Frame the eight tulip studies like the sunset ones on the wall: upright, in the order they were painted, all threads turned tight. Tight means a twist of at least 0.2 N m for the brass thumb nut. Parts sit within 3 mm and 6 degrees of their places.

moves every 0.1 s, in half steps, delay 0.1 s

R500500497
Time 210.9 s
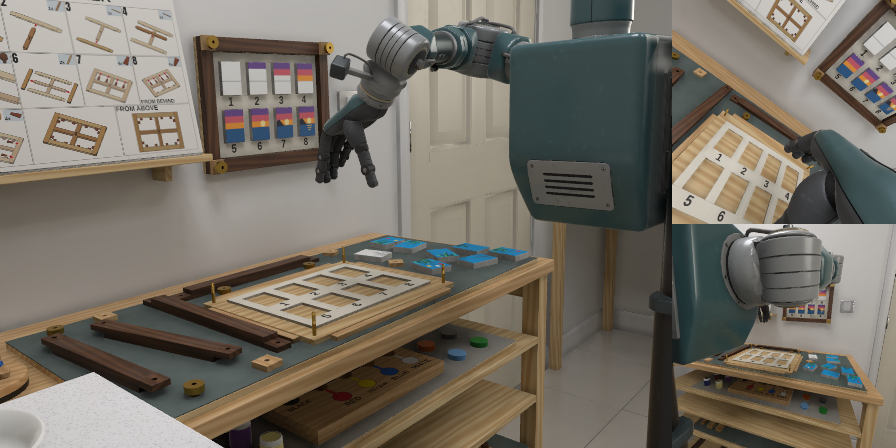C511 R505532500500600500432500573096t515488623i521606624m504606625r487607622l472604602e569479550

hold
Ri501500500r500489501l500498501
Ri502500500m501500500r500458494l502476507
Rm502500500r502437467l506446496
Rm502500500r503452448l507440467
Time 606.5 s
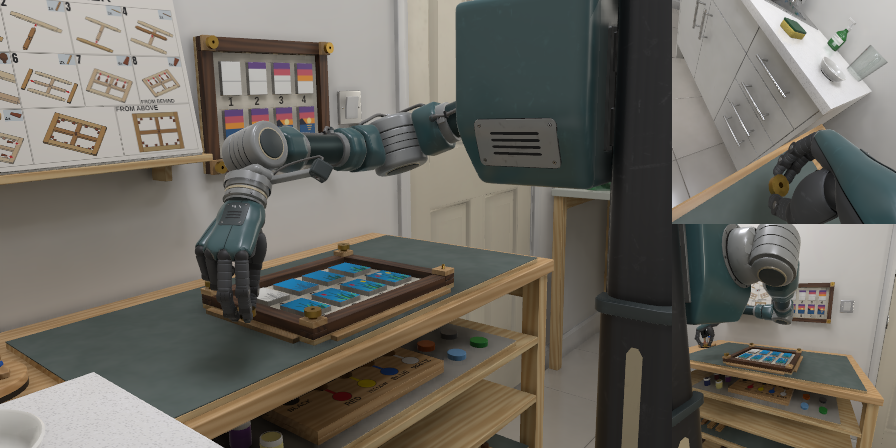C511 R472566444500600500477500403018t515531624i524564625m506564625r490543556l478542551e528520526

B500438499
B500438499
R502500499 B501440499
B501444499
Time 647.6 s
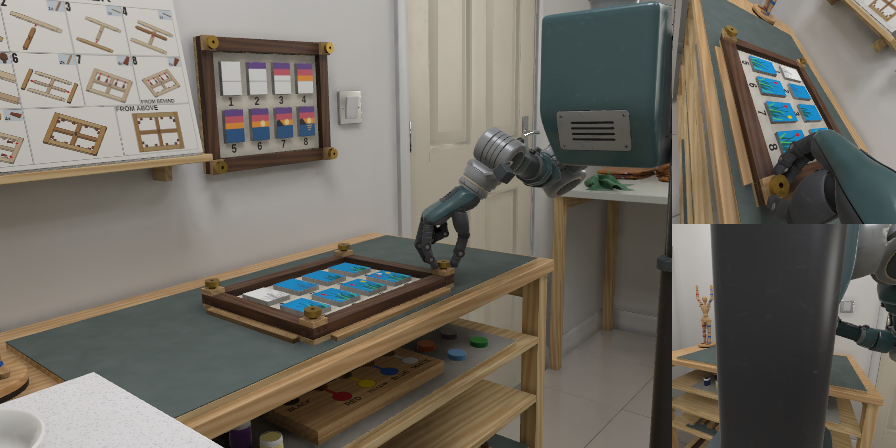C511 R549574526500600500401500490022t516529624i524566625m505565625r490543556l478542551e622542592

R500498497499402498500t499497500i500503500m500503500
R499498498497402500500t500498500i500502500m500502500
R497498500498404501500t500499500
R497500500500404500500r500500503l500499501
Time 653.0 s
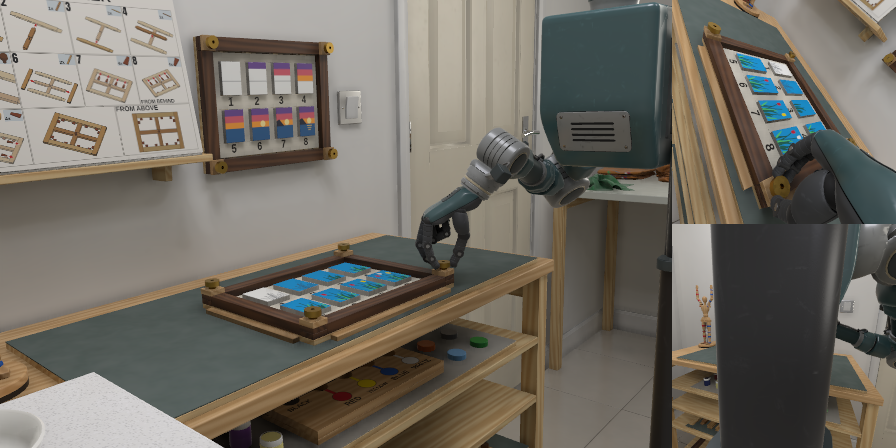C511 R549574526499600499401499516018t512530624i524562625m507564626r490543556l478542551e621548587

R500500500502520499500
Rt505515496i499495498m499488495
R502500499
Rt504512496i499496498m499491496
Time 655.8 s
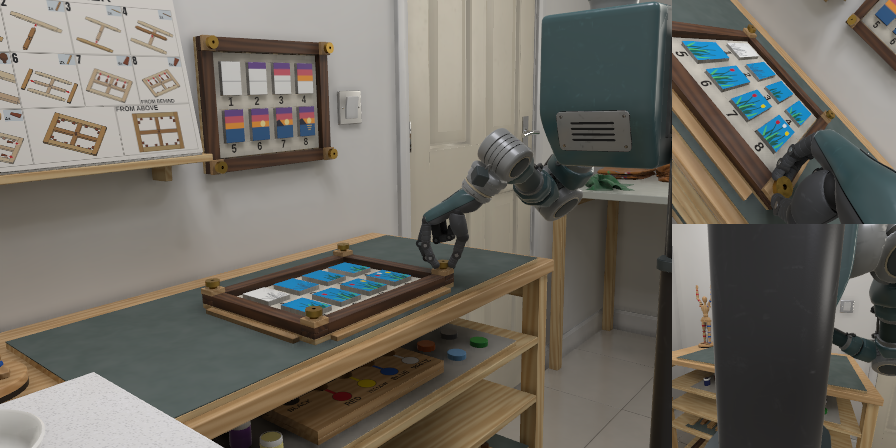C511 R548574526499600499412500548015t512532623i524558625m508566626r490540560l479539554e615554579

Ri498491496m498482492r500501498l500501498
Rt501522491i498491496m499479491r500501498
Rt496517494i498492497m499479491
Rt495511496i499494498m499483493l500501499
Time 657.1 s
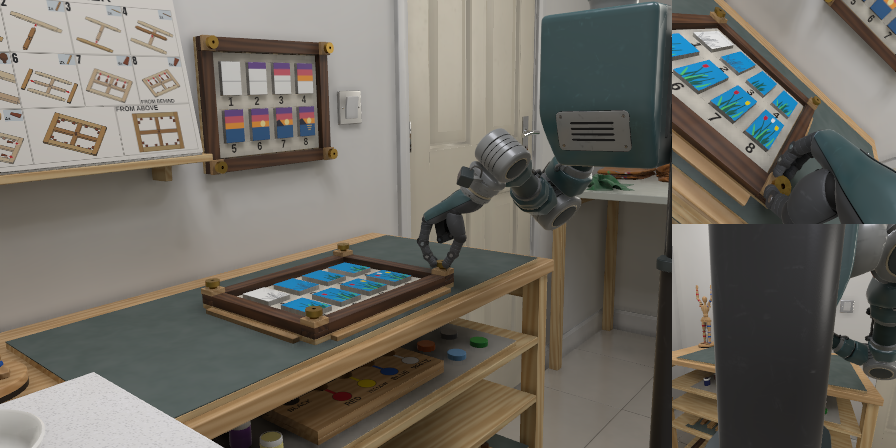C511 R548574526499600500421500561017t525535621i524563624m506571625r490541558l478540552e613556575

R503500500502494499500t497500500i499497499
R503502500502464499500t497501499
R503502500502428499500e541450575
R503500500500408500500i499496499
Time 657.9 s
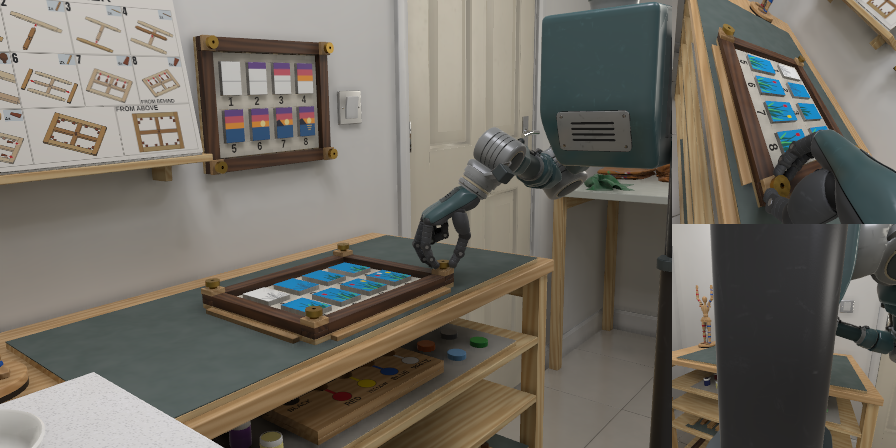C511 R549575527500600500400500493018t524532622i524563624m506569625r490541558l478540552e623542593

Rt497504499i499494498
Ri499494498
Ri499494498
Rt495500500i499498499m500501501r500499501l500500501
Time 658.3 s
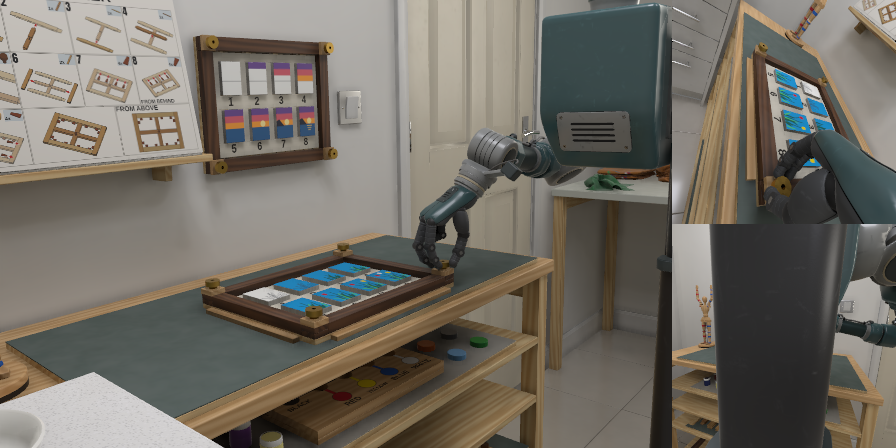C511 R549574526500600499404500474016t524534622i523562624m506569625r490541558l478540552e624536597

Rt491494501i500503500m500503500r500499504l501499502
R500500503t489491502i500505500l501499505
R498500504t488490502i500506501
Rt495493501i500506501r500500502l500500503
Rt501497501r500500502l500500502
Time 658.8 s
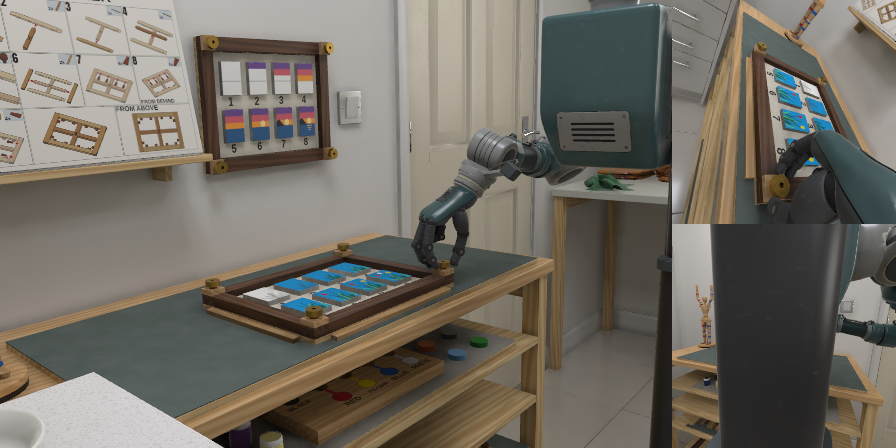C511 R549575527500600500404500474029t513525624i523567624m506571625r490540562l479539557e625536597

Rt504500500r500500502
Rr500500502l500500502
Rr500500502
Rt501503500i500499500m500498500r500500502
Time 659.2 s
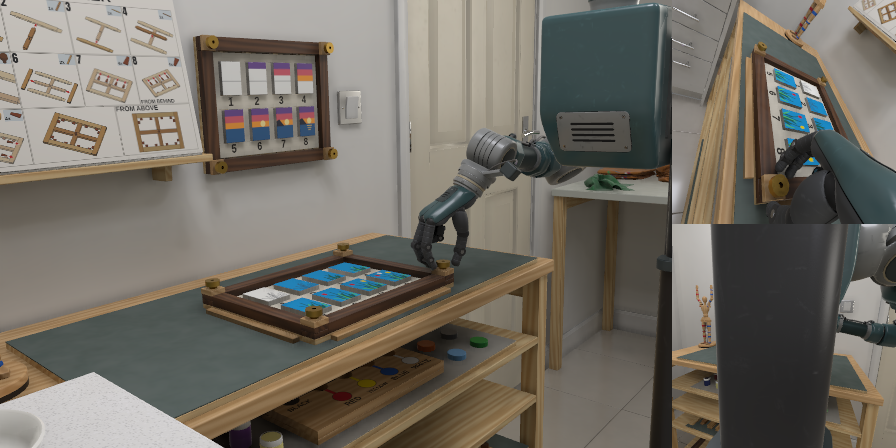C511 R549575527500600499404500473033t515523624i523571625m506572625r490540564l478539559e625536597

Rt500505500i500496500m500496500
Rm500496500
Rt500504500i500496500m500496500
Rt500504500i500496500m500496500
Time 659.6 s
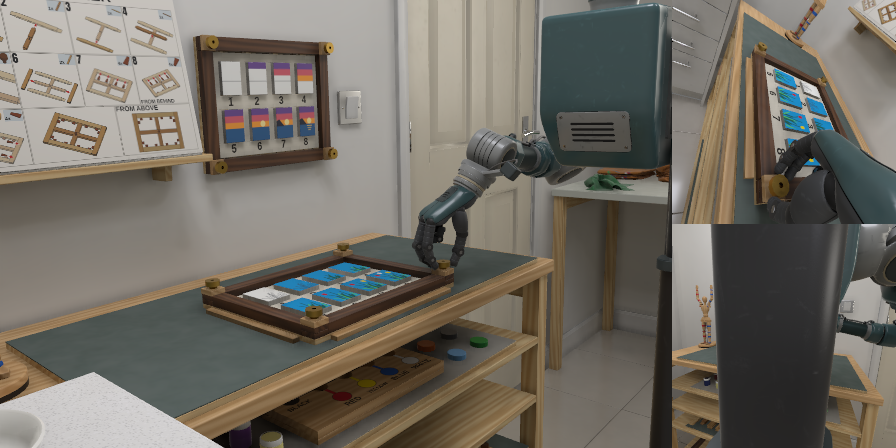C511 R549575527500600499404500473025t515527624i523567625m506568625r490540566l478539560e625536597

Rt500504500i500496500m500496500
Rt500499500i500498500m500496500
Rt500504499m500499500
Rt501515496i499493498m500495498r500500498l501501498
Rt502522493i499490497m500492496r500500497
R500498497500502500500l501500497
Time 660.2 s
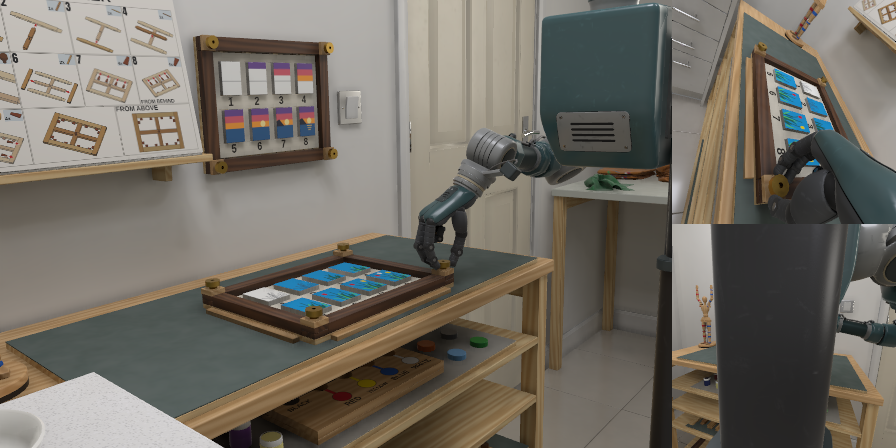C511 R549575527500600499404500473019t515530624i524565625m506564625r490540565l479539559e625536597

R499498496500524500500i498489497m500491497r500500497l500500497
R499498496502550499500r500500497
R498498494502566499500t504521493r500500497l500500498
R499498496503570500500t505520494m499491496r500500497l501501498
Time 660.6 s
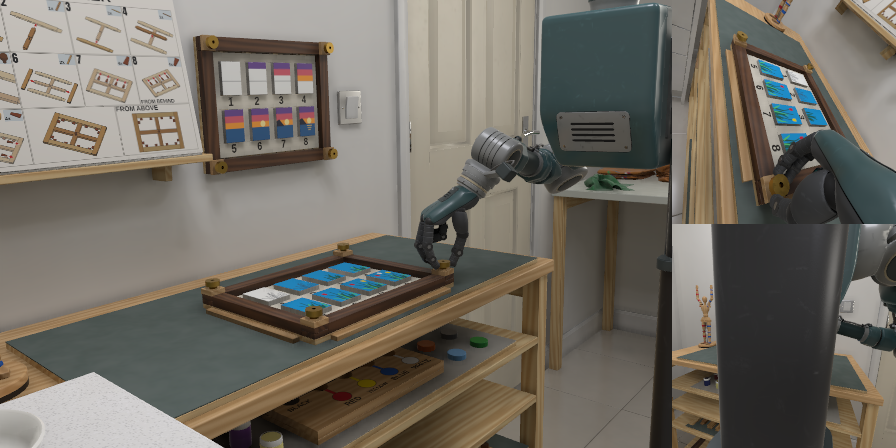C511 R549574527501600500400501496017t513531624i524564625m506564625r491540561l479540555e623540594

R499498498501570502500t506521493m499490496l501501498
R499498498501568502500t508524492i498490497m499488495r500501497l500501498e463544443
R500498500502562499500t510526490i498489496m500486494l500500498
R500498497502552499500t512527489i498487495l500501498
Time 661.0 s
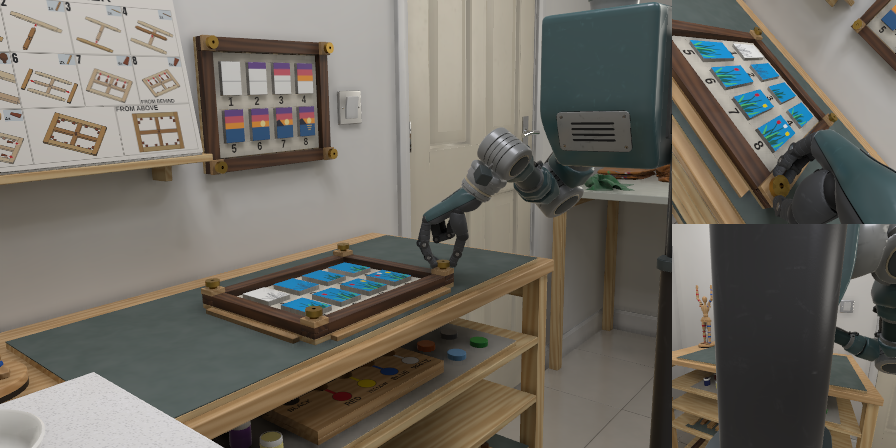C511 R549574527500600500410500544016t509532624i524563625m506563625r491541558l479541553e617551583

R499500496502532499500r499501499
Rt514527489i497486495l500501499
R499498496500502500500
Rt516527489r500502499
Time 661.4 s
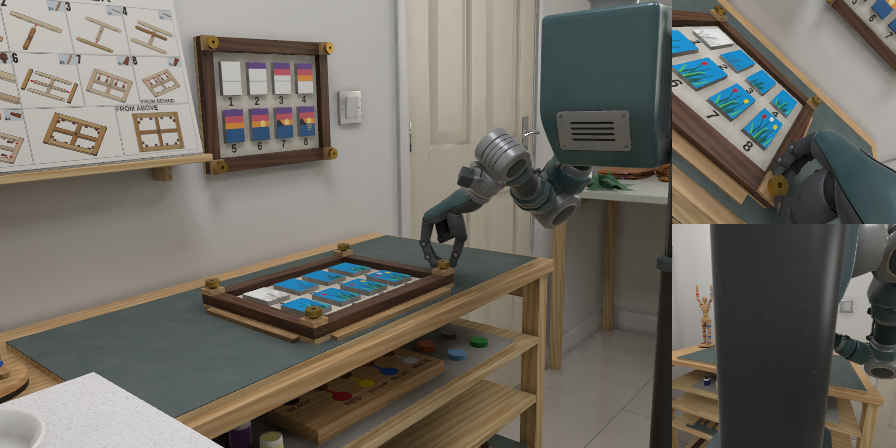C511 R549574527500600500420500560015t508533623i525563625m507562624r490541556l479542551e613556576

Rt513522492i497489496m499490496r500501500
Rt505509498i499496499m499496499
Rt500499500i501500500m500501500r500499500
Ri500501500r500499500
Rt501499500i500502500m501501500
Rt501498500i500503500m500502500
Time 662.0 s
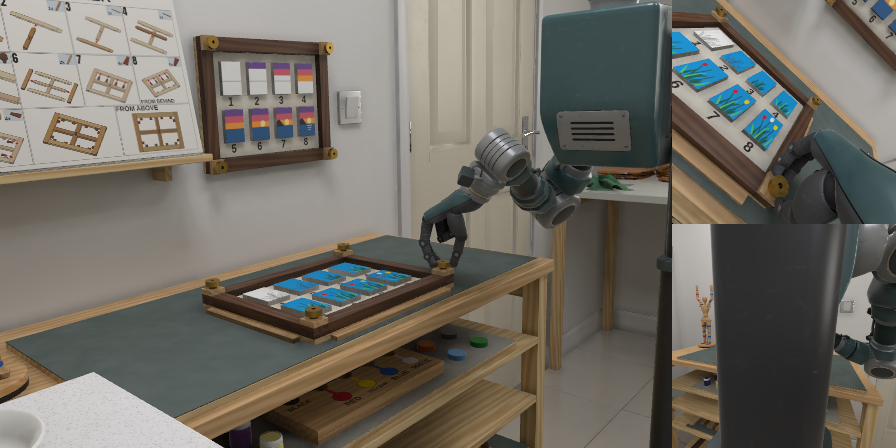C511 R549574527500600500420500560019t507530623i525564625m507564625r490542556l478542551e613556576

Rt502495500i500505500m500504500r500500501l500499501
Rt506494501i499504500m500505500r500499504l500498504
Rt506496501i499501500m500503500r500499503l500499503
Rt505499500m499500500r500499506l501499505
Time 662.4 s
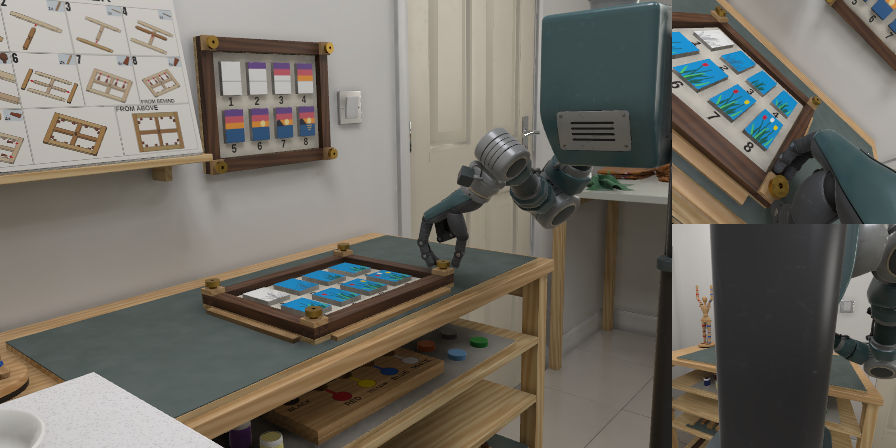C511 R549574527500600500420500560029t511525624i524569625m507569625r490541559l478540553e612556576

R500500497500496500500
R500500497500466500500t501501500r500500504l500499504
R500500500502430499500l500500502e538450571
R500500500500410500500r500500502l500500502
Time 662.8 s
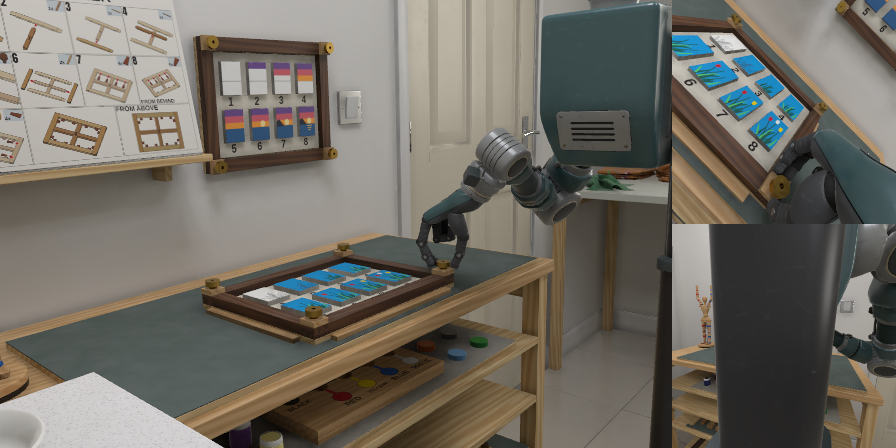C511 R549574527500600500412500547028t514525624i524568625m506568625r490540564l479539558e614554578

R502500499500406500500
R502498496500414500500
R500498497498426501500e525434554
R498498497498454501500
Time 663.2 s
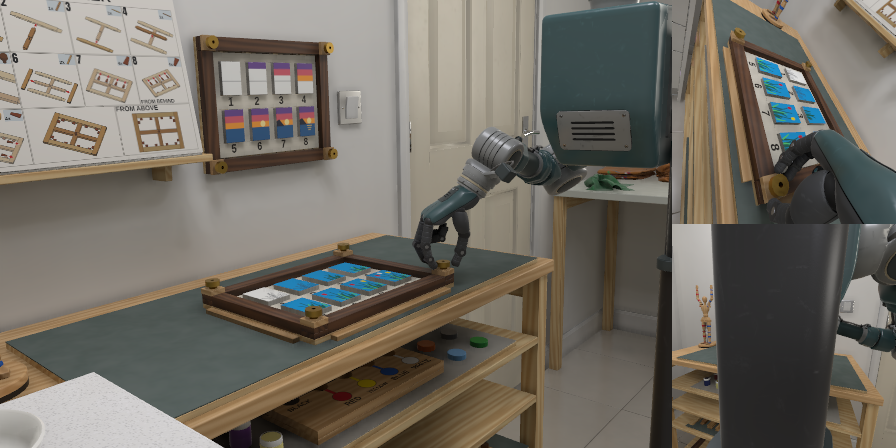C511 R549574527501600501401501486028t514525624i524568625m506568625r490540566l479539560e623541593

R499498498
hold
hold
Rt501502500i500498500m500498500
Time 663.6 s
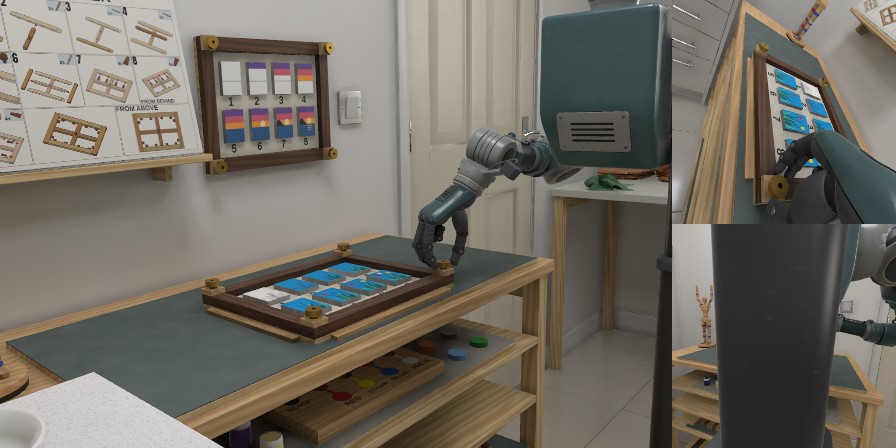C511 R549574527500600500404500472028t514525624i524568625m506568625r490540566l479539560e624536598

Rt501504500i500495500m500496500
Rt500504500m500496500
Rt500504500i500495500m500495500
Rt500499500i499500500m500495500
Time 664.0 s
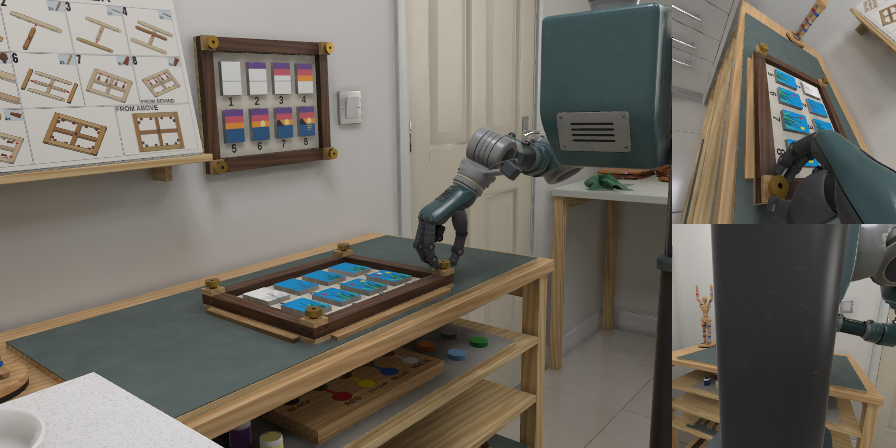C511 R549574527500600500404500472021t515528624i524564626m506564625r490540566l479539560e624536598

Rt501505499i499497499m500498499
Rt502516495i498492497m500494497r500501498l500500498
Rt502521493i499490497m500492496r500500497l501500497
R500500497500502500500i499490497
R500500497500524500500i499489497m500492497r500500497l501501497
R501500494500550500500i498489497r500500497
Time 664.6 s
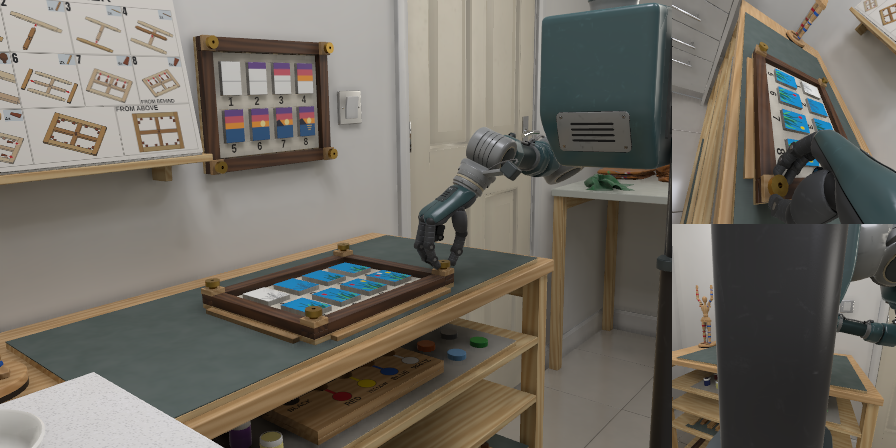C511 R549574527500600500404500473018t515530624i524564625m506563625r490540563l479539557e624536597

R501500494500566500500t503520493m499491496r500500497l500500498
R500502497500570500500t504523492i497488496m499489495r500500497l500500498
R500502497500570500500t507525491i497487496m499487494l500500498
R499500498500568500500t509526491m500486494r499501498l500501498e463546443
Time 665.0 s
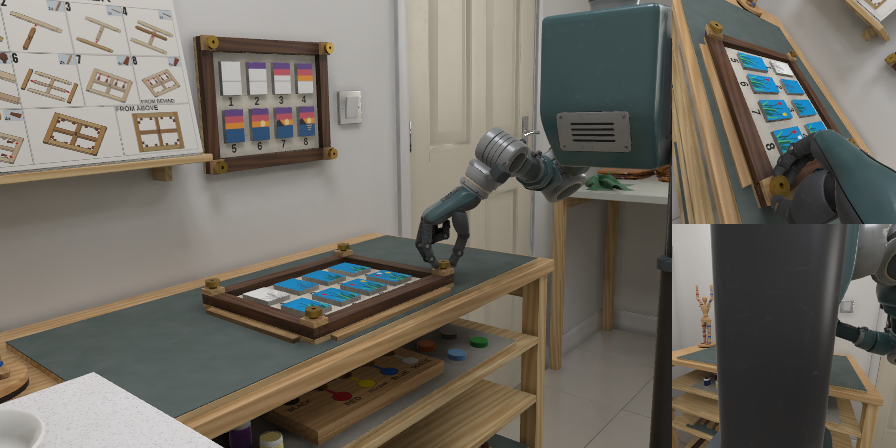C511 R549574526500600499401500514016t511531623i524562625m506564625r491540559l479540554e621546589

R500500500502562499500t511526490r499501498l500501498
R503500500502552499500t513526490
R502500496500532500500
Rt514525490i497485494r500502499l500501499
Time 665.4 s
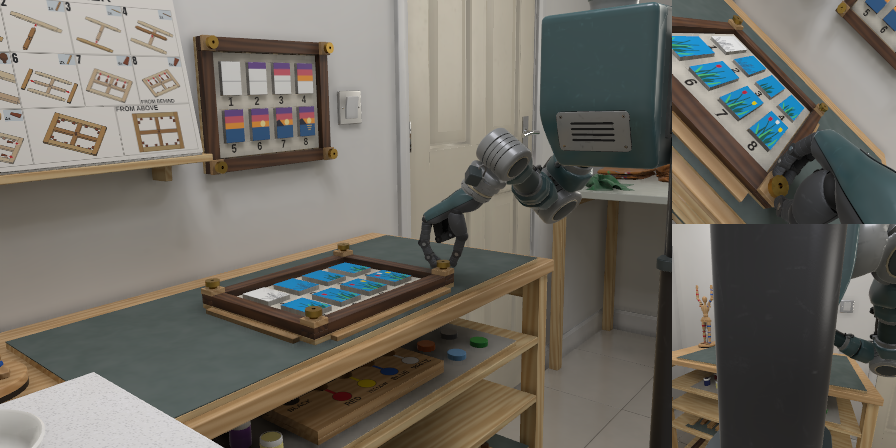C511 R549574527500600499416500555015t508532623i524563626m506562624r490541557l478541552e614555578

R501500494502502499500
Rt516525490
hold
Rt513520493i498487496m499490496
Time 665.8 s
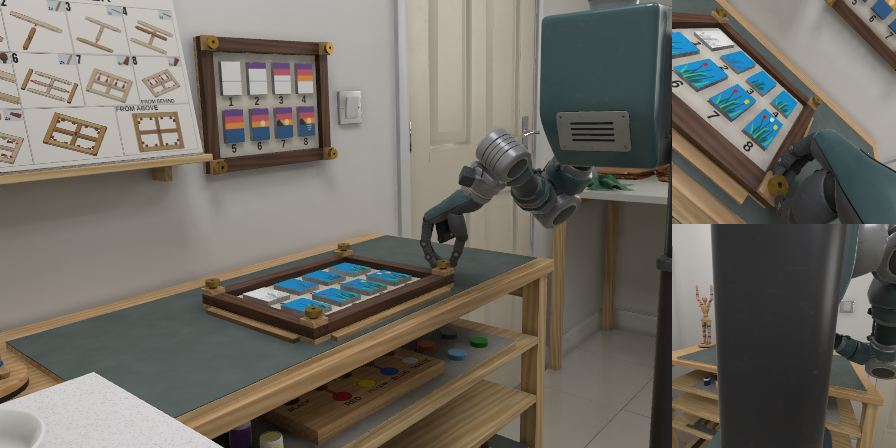C511 R549574527499600499420500560014t508533623i524563625m506562624r490543556l478542551e613556576

Rt505508498i499495498m500496498
Rt499500500i499500500m500501500
Rt500499500i499501500
R499500496t501498500i499502500m500501500
Rt501498500i500502500m500501500
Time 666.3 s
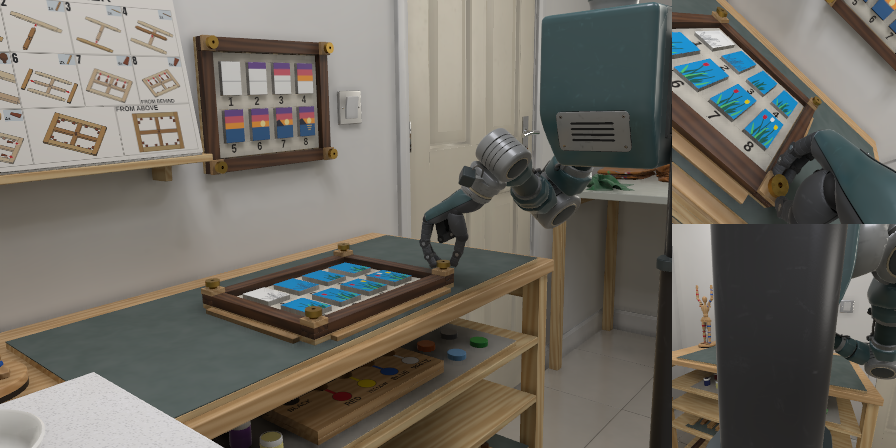C511 R549574527500600499420500560018t507531623i524565626m506564625r490543556l478542551e613556576

Rt502494500i500504500m500504500r500499501l500500501
Rt505491501i500507500m500508500r500498504l500498504
Rt505493501i500505500r500499503l500499503
Rt505497501m500503500r500499507l501498505
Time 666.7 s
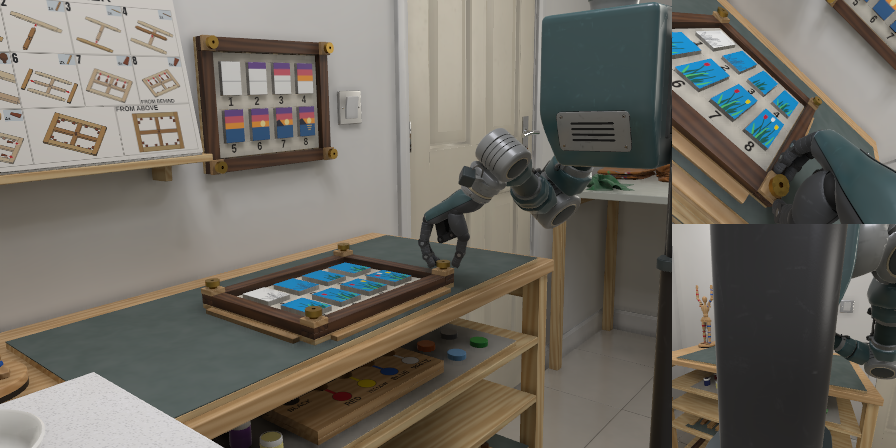C511 R549574527500600499420500559029t510525623i524570626m506569625r490541558l478541552e613556576

Rr500499505l500500503
R499492498r500499504l500500502
R499482498t501500500r500500502l500500502
R491466504r500500502e472476516
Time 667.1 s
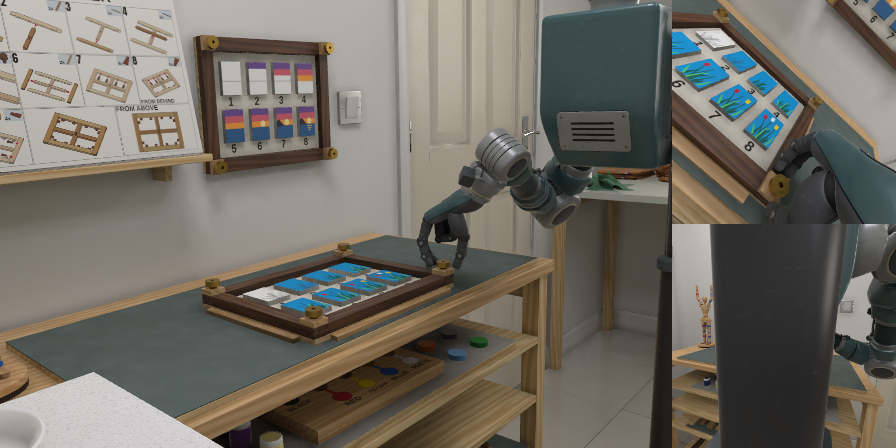C511 R549574527500600499420500559035t514522624i524572626m506572625r490540564l478540557e612556576

R479454516e451440544
R461456534e457432552
R444466552l501500501e479448543
R429480565e495462534
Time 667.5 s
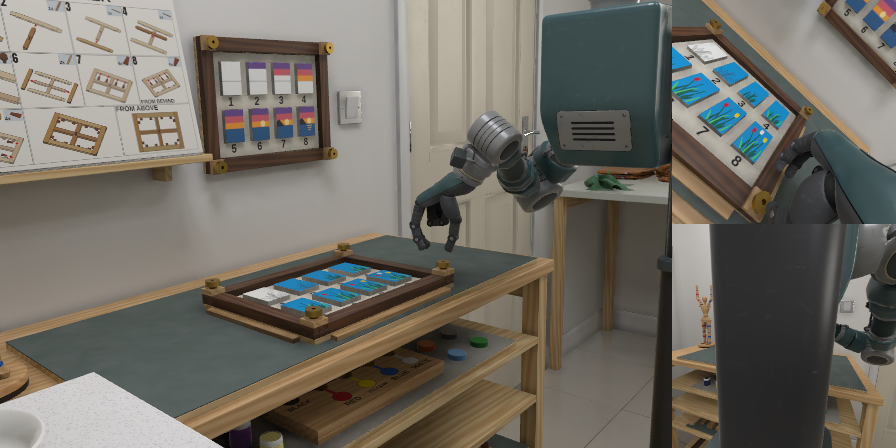C511 R544566531500600500420500559035t515522624i524572626m506572625r490540566l478540558e605547582

R421492574l501499501e500468530
R416498578e499470526
R414500579e494472519
R414500579e490474513
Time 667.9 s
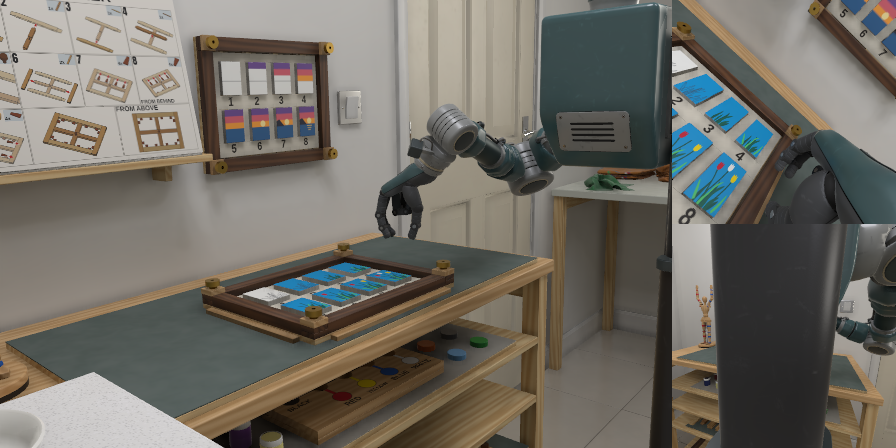C511 R528564546500600499420501559035t515522624i524572626m506572625r490540566l479539560e603539588

R416502578e484476509
R423510570e482482503
R432522563e484490499
R449528545e489498496
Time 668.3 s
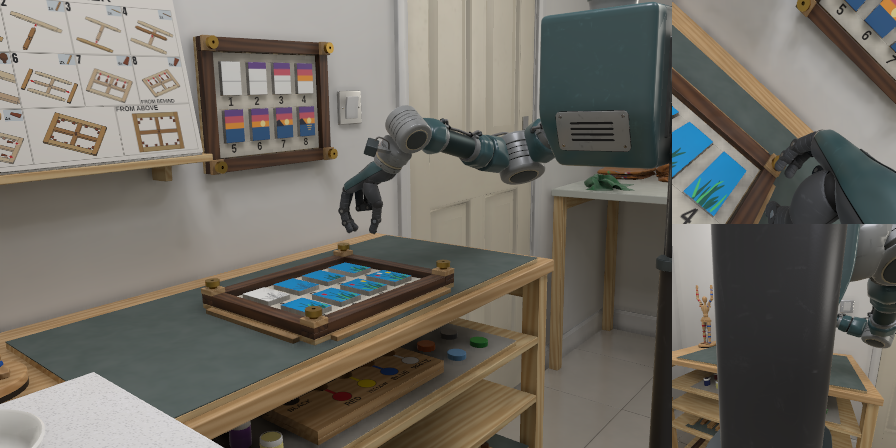C511 R511564562501600499420501559035t515522624i524572626m506572625r490540566l479539560e600534590

R467526529e492500496
R484516512
hold
hold
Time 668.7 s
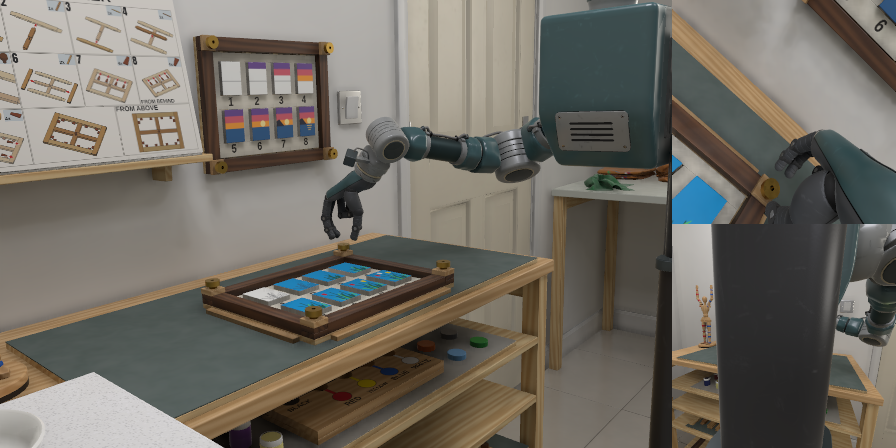C511 R503569570500600499420501559035t515522624i524572626m506572625r490540566l479539560e598533590

hold
R500506497t500501500i499498499m500498500
R500512497t500503500i499497499m500499500
R500518497t501508499i499495499m500497499r500501498l500500498
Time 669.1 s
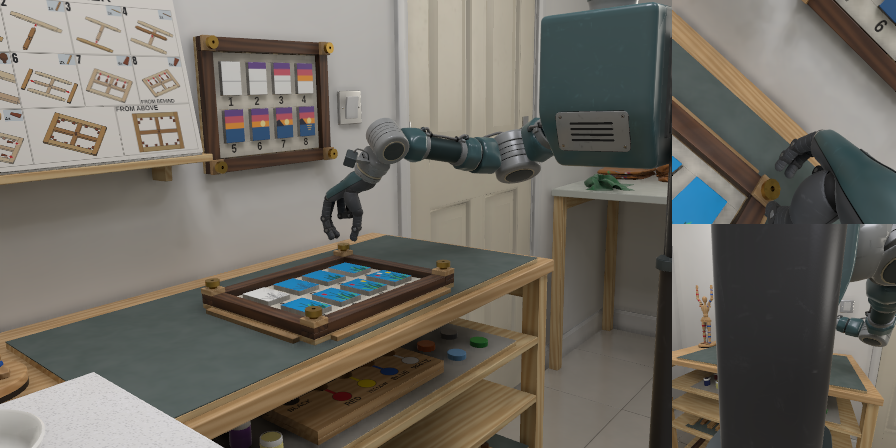C511 R503570570500600500420500559034t515522624i524571625m506571625r490540566l479539560e598534590

R499518498t500501500i500501500m500499500r500501500l500501500
R498518497t500505499i500498500m500497500r500500499l500500499
R499516496t500497501i500501501m500501501r500500501l500500501
Rt500497501
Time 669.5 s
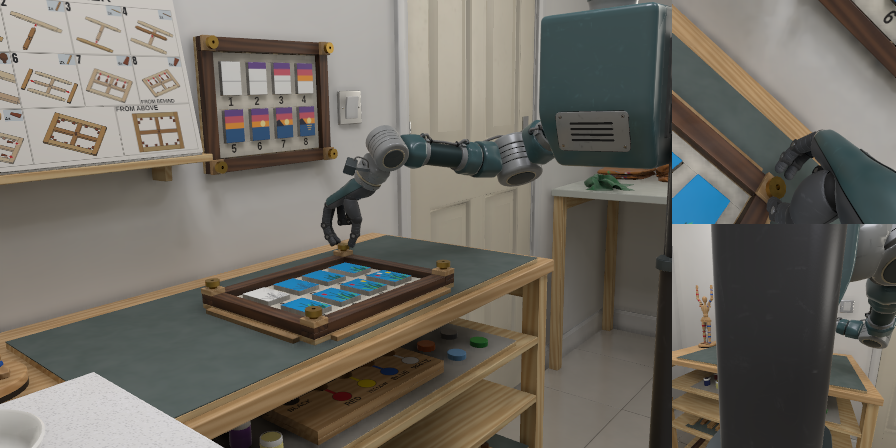C511 R503574570500600500420500559027t515527624i523569625m506569625r490541565l479539559e599535589

Rr500500501
hold
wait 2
Rt500504500i500496500m500497500
Rt500506500i500494500m500495500
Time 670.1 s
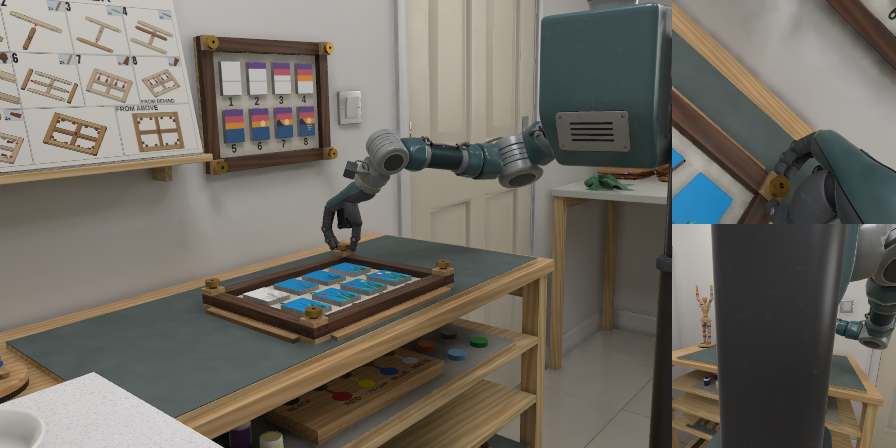C511 R503575570500600500420500559030t515524625i523569626m506570625r490540566l479539560e599536588

Rt500506500i500494500m500495500
Rt500505500i500494500m500495500
Rt500500499i500499500m500495500
Rt500507498i500496499m500497499
Rt501518495i499491497m500493497r500500497l500500498
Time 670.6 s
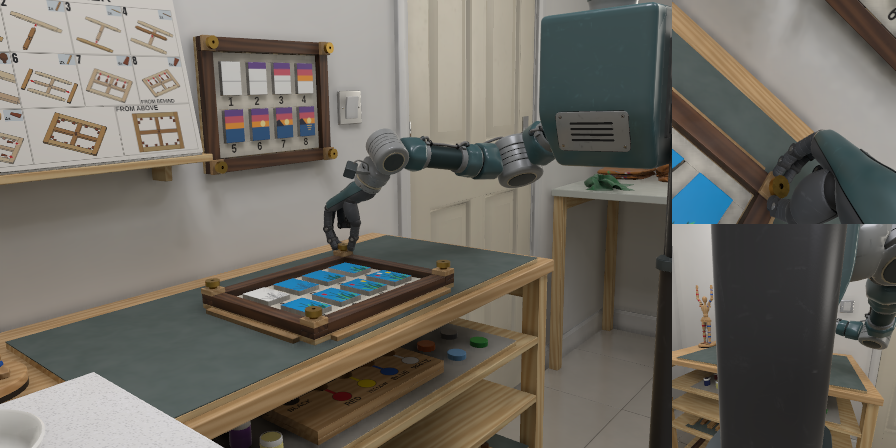C511 R503575570500600500420500559021t515528625i524564626m506564626r490540566l479539560e599536588

Rt502523493i498488496m499491496l501500497
R500500497503504500500i498489496r500500497
R500498497502528499500t502522492i498488496m500490495r500500497l501501497
R500498500500554500500t502523492r500500497
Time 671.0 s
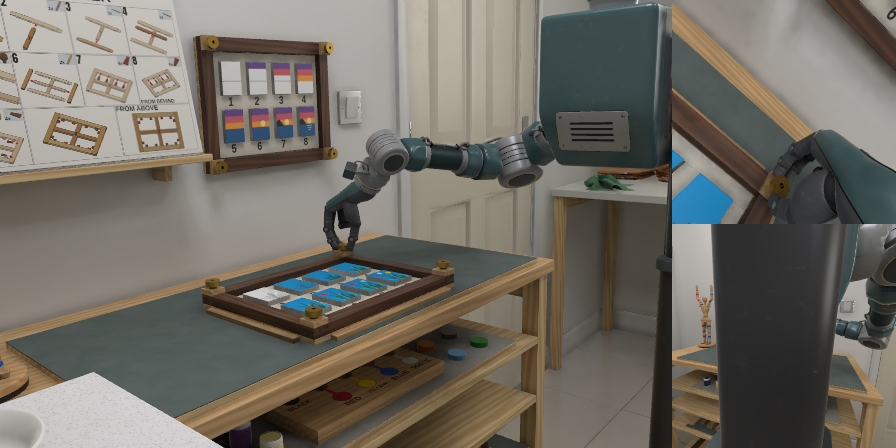C511 R503575570500600501421499562018t516530624i524563626m506563625r490540563l479539557e599536588

R499498498500566500500i498487496m500490496r500500497l500500498
R502496499502568499500t504524492r500500497l500500498e451506457
R502496499502568499500t507527490i497487496m499487495l500500498
R502496499502568499500t510529489i497486495m499485494r500501497l500501498
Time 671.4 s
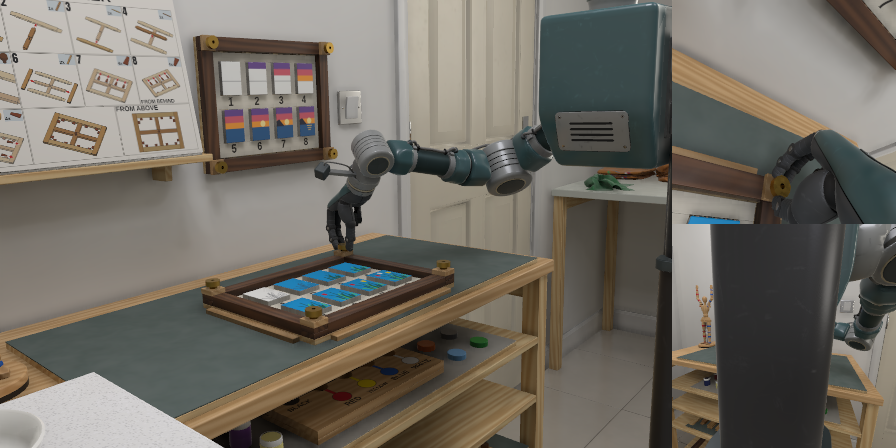C511 R502575570500600500458500591016t510531624i524561625m507564625r490540559l479540554e590539580

R502498499502562499500t511529489l500501498
R502498499502550499500t512529489m499485493
R502496499500530500500t514529488r499501499l500501499
hold
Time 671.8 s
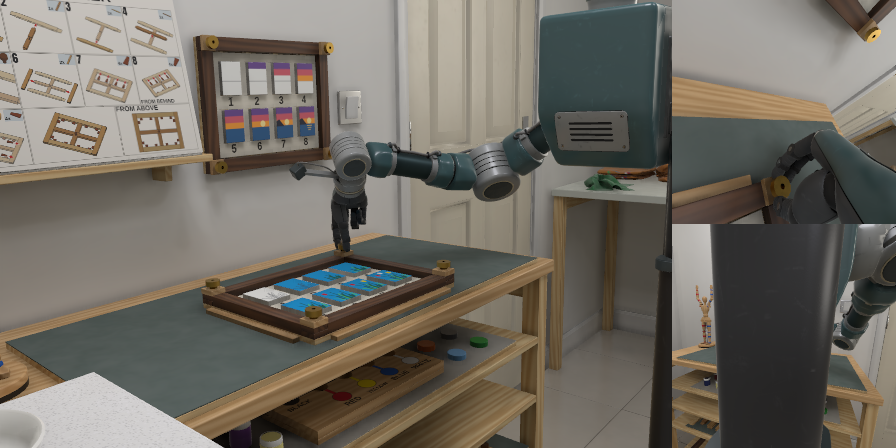C511 R502575570501600501496499600016t508532624i525560625m507564625r491541557l479541551e582539571

hold
Rt512522492i497490496m499488495r500501500
Rt504508499i499497499m500496499
Rt500499500i500501500m500501500r500499500
Rt500499500i500501500m500501500r500499500
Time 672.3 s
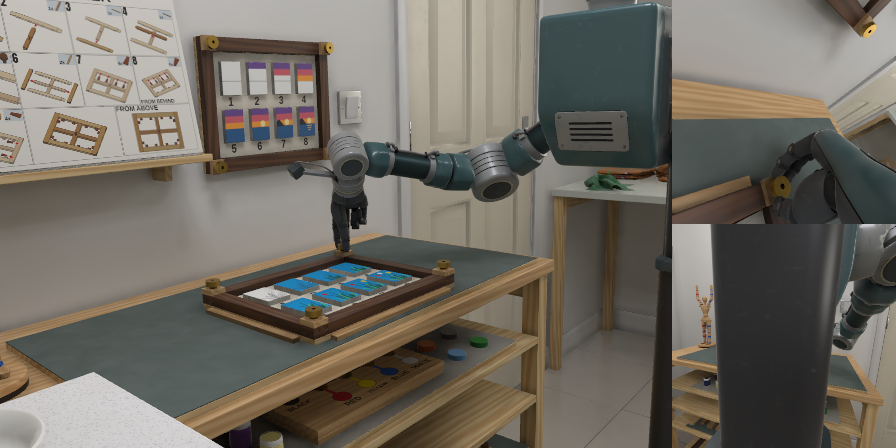C511 R502575570500600500498500600017t508530624i525561625m507565626r490542556l478542551e581539570

Rt501499500i500502500m500502500
Rt501498500i500502500m500502500
Rt501495500i500506500m500505500r500500501l500499501
Rt504495500i499506500m500502500r500498503
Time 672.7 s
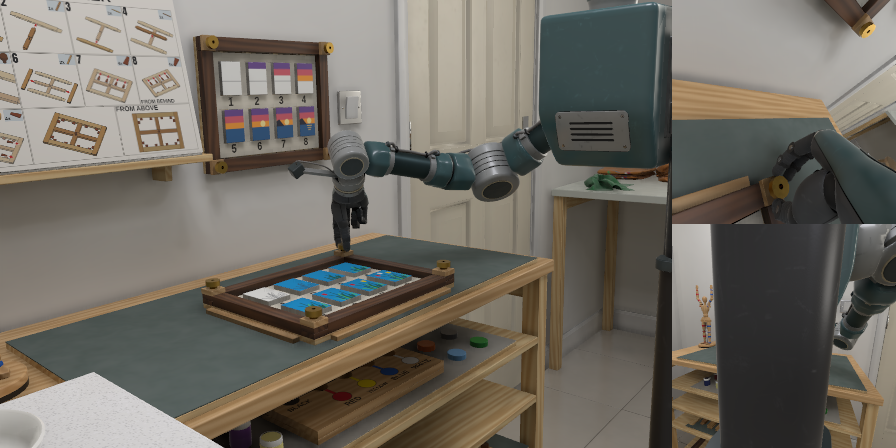C511 R502574570500600500499500600023t509528624i525564626m507568626r490541556l478542551e581539570

R500500497t505498500m500500499r500499506l501498505
Ri499501500l500499503
R500500497500496500500t502501500r500499503l501498504
R502500499500472500500t501501500r500500502l501499503e516496525
